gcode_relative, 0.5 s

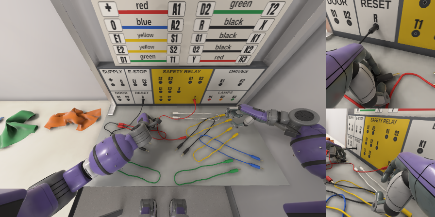R 412 -311 916, 2 55 -83, 76 54 37, 12, tips 18 28 107, 18 66 107, 6 44 74, -10 40 66. L 466 58 817, 33 -42 -85, -79 -61 0, 11, tips 17 -28 106, 18 -66 108, 6 -43 74, -10 -40 66. Base. Head 0 52. Camera 137 0 1362, 62 0 -79, 0 -100 0

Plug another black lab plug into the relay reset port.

T2 G91 G1 X0.0 Y0.0 Z0.0 A0.0 B0.0 C0.0 S1.8
T2 M100 (thumb) 0.5 -5.5 -0.1
T2 M100 (index) 1.4 8.7 0.2
